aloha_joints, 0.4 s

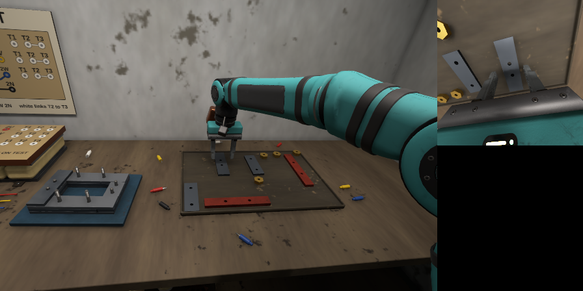R joints -33 21 82 0 77 20, 734 439 50, 1 -1 -100, -23 97 -1, 56. Camera 53 405 465, 87 6 -48, 11 -99 7
[-0.581, 0.367, 1.433, -0.009, 1.336, 0.349, 0.51]

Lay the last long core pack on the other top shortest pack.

[-0.577, 0.385, 1.457, -0.009, 1.295, 0.339, 0.51]
